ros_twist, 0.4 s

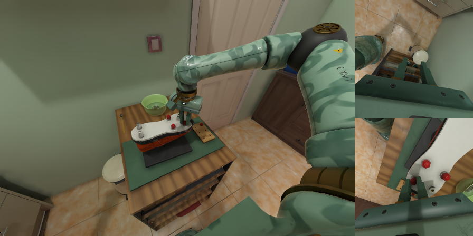R 454 -222 209, 0 0 -100, 76 65 0, 16. L 475 413 262, 13 5 -99, 97 18 14, 34. Base. Head -26 43. Camera 151 -37 553, 66 -33 -68, -44 -90 0

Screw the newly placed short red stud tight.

right_twist: {linear: {x: 0.000, y: 0.000, z: -0.001}, angular: {x: 0.01, y: 0.00, z: -0.60}}
right_gripper: {position: 0.026}
left_twist: {linear: {x: 0.000, y: 0.000, z: 0.000}, angular: {x: 0.00, y: 0.00, z: 0.00}}
left_gripper: {position: 0.034}
cmd_vel: {linear: {x: 0.000, y: 0.000}, angular: {z: 0.000}}
head: {pan: 0.00, tilt: 0.00}
